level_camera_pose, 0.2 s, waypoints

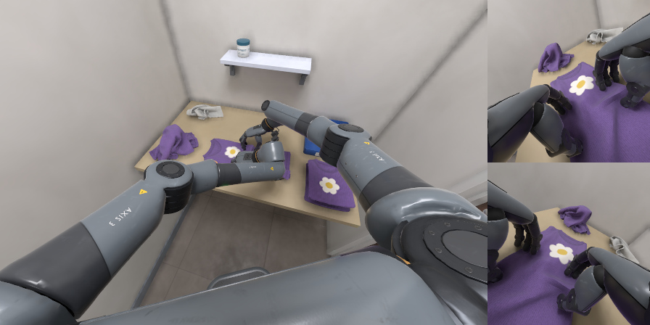R 34 613 573, -9 98 -17, -96 -4 27, 40, tips 18 21 123, 26 75 124, 6 80 124, -15 78 121. L 10 613 462, 2 98 19, 96 3 -28, 58, tips 17 -9 123, 27 -83 125, 6 -84 124, -16 -83 121. Base. Head -12 52. Camera 632, 0 79 62, 100 0 0
R509653393491598483404496527040t500500500i500500500m500500500r500500500 L503653366502598519596503472058t500500500i500500500m500500500r500500500 B500500500 E500500

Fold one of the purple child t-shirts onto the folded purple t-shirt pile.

R509654393491598483404496527000t503535488i498478495m500484498r501492500 L503654366502598519596503472049t500496500i500505500m500505500r500505500 E499500
